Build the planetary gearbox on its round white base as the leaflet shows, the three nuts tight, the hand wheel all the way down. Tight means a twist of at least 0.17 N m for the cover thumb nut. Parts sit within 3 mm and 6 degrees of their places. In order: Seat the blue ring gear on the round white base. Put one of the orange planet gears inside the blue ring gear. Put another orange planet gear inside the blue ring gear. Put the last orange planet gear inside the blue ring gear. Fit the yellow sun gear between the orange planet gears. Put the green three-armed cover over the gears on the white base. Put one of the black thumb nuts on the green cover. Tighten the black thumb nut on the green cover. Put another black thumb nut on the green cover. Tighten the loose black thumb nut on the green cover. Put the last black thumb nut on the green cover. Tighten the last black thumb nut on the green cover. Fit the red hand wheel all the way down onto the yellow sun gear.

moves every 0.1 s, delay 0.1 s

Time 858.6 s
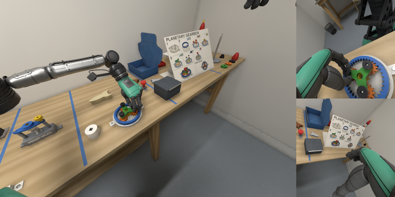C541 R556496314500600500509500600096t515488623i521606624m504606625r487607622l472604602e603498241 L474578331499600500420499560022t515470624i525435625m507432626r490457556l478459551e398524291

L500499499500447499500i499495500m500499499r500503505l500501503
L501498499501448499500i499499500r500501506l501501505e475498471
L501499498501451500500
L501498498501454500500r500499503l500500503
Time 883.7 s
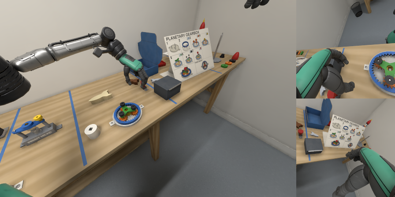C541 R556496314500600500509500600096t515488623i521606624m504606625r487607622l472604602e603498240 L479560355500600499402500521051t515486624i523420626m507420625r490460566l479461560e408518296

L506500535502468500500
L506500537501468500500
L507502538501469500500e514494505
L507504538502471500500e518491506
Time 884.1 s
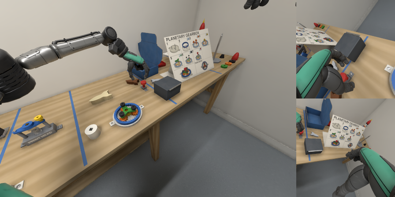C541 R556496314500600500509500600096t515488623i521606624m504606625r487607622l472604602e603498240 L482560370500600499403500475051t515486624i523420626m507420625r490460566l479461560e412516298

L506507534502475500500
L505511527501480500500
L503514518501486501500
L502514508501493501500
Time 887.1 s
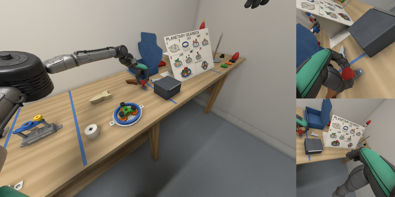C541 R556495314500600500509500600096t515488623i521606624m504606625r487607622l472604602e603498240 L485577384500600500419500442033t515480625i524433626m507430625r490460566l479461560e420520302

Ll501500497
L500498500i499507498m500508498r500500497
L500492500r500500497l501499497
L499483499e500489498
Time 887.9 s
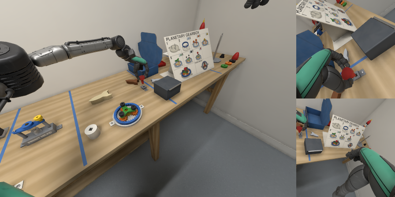C541 R556496314500600500509500600096t515488623i521606624m504606625r487607622l472604602e603498240 L484565381500600500419500442030t515477624i524434625m506431625r490460559l479460554e418514300

L485480457t502482496r500499498l500499498e461485475
L485485454t502480495i499509497m500510497e461491473
L484489452499500499500t502478494i498510497m500511496r499499499l500499499e462497472
L484494452e464502471
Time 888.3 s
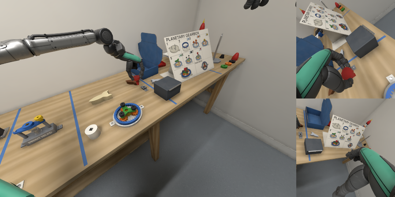C541 R556496314500600500509500600096t515488623i521606624m504606625r487607622l472604602e603497240 L478557363500600501419501442030t515477624i524434625m506431625r491459557l479459552e402509290

L484495453499500500500r499498499l500499499e467505471
L484499452i499510497e469510471
L485501453e472515472
L486505455e475522474
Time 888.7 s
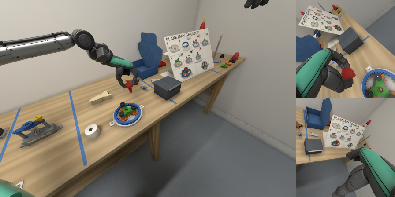C541 R556496314500600500509500600096t515488623i521606624m504606625r487607622l472604602e603498240 L471556343500600501419501441030t515477624i524434625m507431625r490458556l478458551e387511278

L488508463e480524478
L491511473
L495512485
L498511494
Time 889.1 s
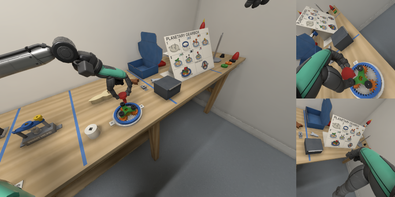C541 R556495314500600500509500600096t515488623i521606624m504606625r487607622l472604602e603497240 L466559329500600501419500441029t515477624i524434625m507431625r490457556l478458551e378520268

L500507499499500500500
hold
hold
hold
L501499500499500502500
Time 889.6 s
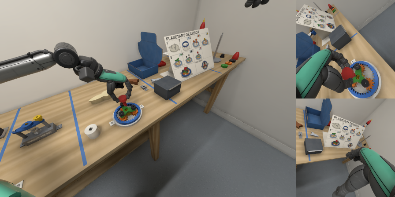C541 R556495314500600500509500600096t515488623i521606624m504606625r487607622l472604602e603497240 L466561329500600500419500441029t515477624i524434625m507431625r490457556l478458551e377521267

L501500500499499505500
L502501500499499506500
L502502499498500505500
L501504499
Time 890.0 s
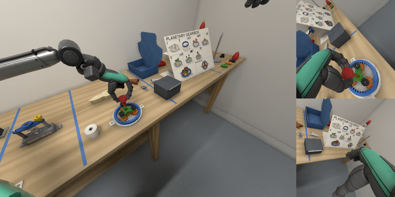C541 R556495314500600500509500600096t515488623i521606624m504606625r487607622l472604602e603497240 L466562329493600498420494441029t515477624i524434625m507431625r490457556l478458551e379519269

L500507499
L500509499
L500509499
L500507500
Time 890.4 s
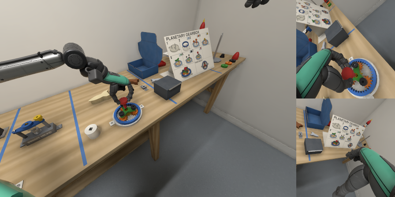C541 R556495314500600500509500600096t515488623i521606624m504606625r487607622l472604602e603497240 L466565328492600497420492441029t515477624i524434625m507431625r490457556l478458551e380519270

hold
L500501500
hold
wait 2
L500500500501499500500t503471491i498514496m499514495
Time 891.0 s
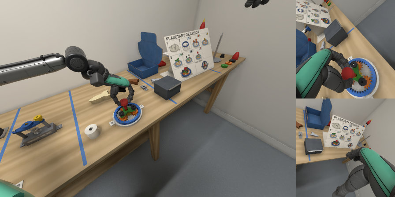C541 R556495314500600500509500600096t515488623i521606624m504606625r487607622l472604602e603497240 L466566328492600497420492441029t515477624i524434625m507431625r490457556l478458551e380519270

L500501500t504469490m499515495
L500504500i498515495m499515494
L500507499
L500508499
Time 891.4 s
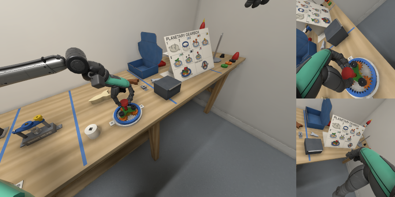C541 R556495314500600500509500600096t515488623i521606624m504606625r487607622l472604602e603497240 L466568329492600498420493440029t516476624i524434625m506431625r490457556l478458551e379520270

L500507500
L500505500
L500503500
L500502499
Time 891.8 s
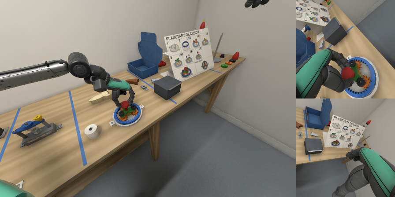C541 R556495314500600500509500600096t515488623i521606624m504606625r487607622l472604602e603497240 L466570329492600498420493440029t516476624i524434625m506431625r490457556l478458551e379520270

hold
hold
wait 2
L499501500
L499501500500501500500
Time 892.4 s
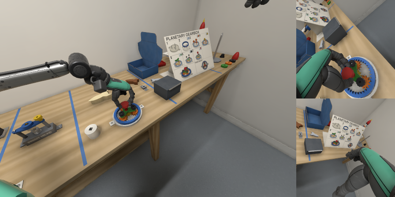C541 R556495314500600500509500600096t515488623i521606624m504606625r487607622l472604602e603497240 L466571329492600498420493440029t516476624i524434625m506431625r490457556l478458551e379521270

hold
hold
hold
L500502500
L500504500
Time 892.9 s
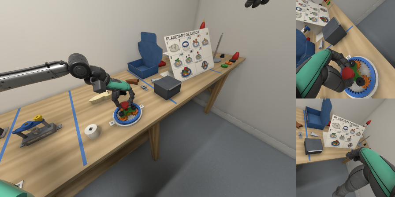C541 R556495314500600500509500600096t515488623i521606624m504606625r487607622l472604602e603497240 L466571329492600498420493441029t516476624i524434625m506431625r490457556l478458551e379521270

L500505500t502469489i497515495m500515495
L500503499
hold
L500501500
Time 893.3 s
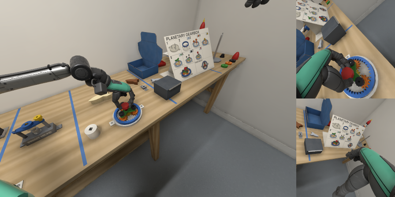C541 R556495314500600500509500600096t515488623i521606624m504606625r487607622l472604602e603497240 L466573329492600498420493441029t515476624i524434625m507431625r490457556l478458551e379521270

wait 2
Lt502476493i498511497m499512496
Lt501492498i499504499m500504499
Lt500501500i500499500m500499500
Lt500501500i500499500
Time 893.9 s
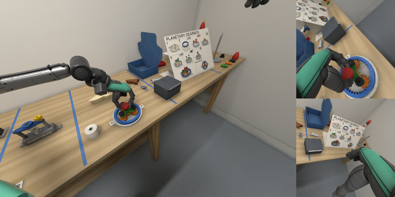C541 R556495314500600500509500600096t515488623i521606624m504606625r487607622l472604602e603497241 L466573329492600498420493441030t515477624i524434625m507431625r490457556l478458551e379521270

Lt500501500i500498500m500498500
Lt500501500i500498500m500498500
Lt500504500i500493500m500494500r500501501l500501501
Lt500509500i500488500m500490500r500503503
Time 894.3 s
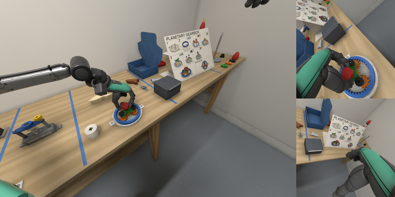C541 R556495314500600500509500600096t515488623i521606624m504606625r487607622l472604602e603497240 L466573329492600498420493441035t515479624i524431625m507428625r490457556l478458551e379521270

Lt500513500i500484500m500486500r500502506l500501504
Lt500516500i500483500m499484500r500501504l501503505
Lm499489500r500500503l501501506
Lr500500502
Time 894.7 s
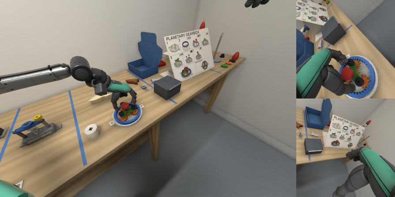C541 R556495314500600500509500600096t515488623i521606624m504606625r487607622l472604602e603497240 L466573329492600498420493441068t515495625i524412626m507411626r490460561l478461555e379521270

Lt500502500r500500502l500499503
Lr500500502l500500502
Lr500500502
Lr500500502
L500498499r500500502
L500491499
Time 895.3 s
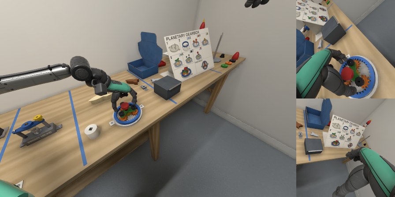C541 R556495314500600500509500600096t515488623i521606624m504606625r487607622l472604602e603497240 L466573329492600498420493441075t515498625i524409625m506408626r490460565l478461559e379521270

L500483500500499500500
L500472499500497500500
L499464496500494499500
L498464491500490498500e496495492
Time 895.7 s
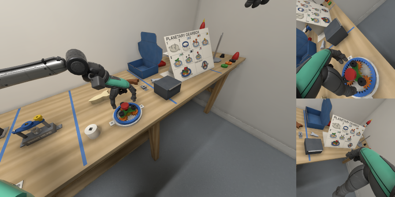C541 R556495314500600500509500600096t515488623i521606624m504606625r487607622l472604602e603497240 L466566328492600498421493439075t515498625i524409625m506408626r490460566l478461559e379520270

L496471486501487497500e494498488
L495478482501486497500e492505487
L495484480501487497500
L495490481501489498500
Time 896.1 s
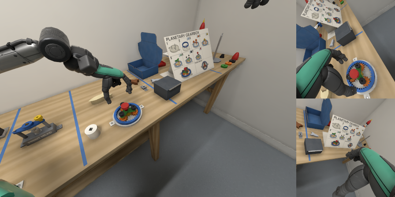C541 R556495314500600500509500600096t515488623i521606624m504606625r487607622l472604602e603498241 L465554323497600499432497427075t515498625i524409625m506408626r490460566l478461559e377520265

L495493482501491498500
L496496485501494499500
L497499489500497499500
L499500494
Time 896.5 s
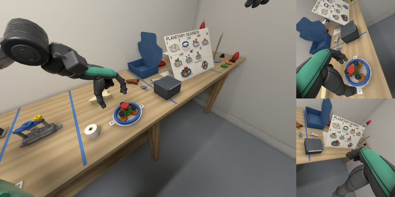C541 R556495314500600500509500600096t515488623i521606624m504606625r487607622l472604602e603497240 L463550316500600500443500418075t515498625i524409625m506408626r490460566l478461559e374524260

hold
hold
hold
hold
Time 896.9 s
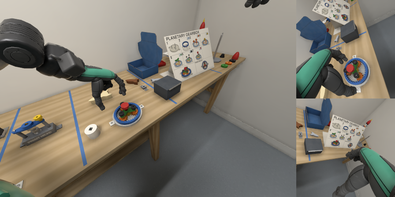C541 R556495314500600500509500600096t515488623i521606624m504606625r487607622l472604602e603497240 L462550314500600500443500418075t515498625i524409625m506408626r490460566l478461559e374525259

hold
hold
hold
hold
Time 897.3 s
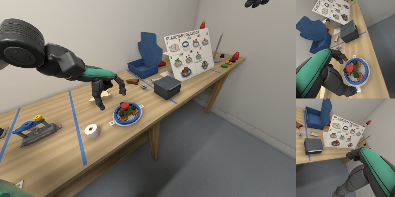C541 R556495314500600500509500600096t515488623i521606624m504606625r487607622l472604602e603497240 L462550314500600500443500418075t515498625i524409625m506408626r490460566l478461559e374525260

hold
hold
hold
hold
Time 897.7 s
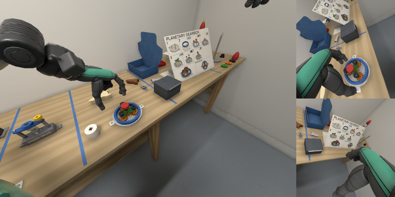C541 R556495314500600500509500600096t515488623i521606624m504606625r487607622l472604602e603497240 L462550314500600500443500418075t515498625i524409625m506408626r490460566l478461559e374525260

done
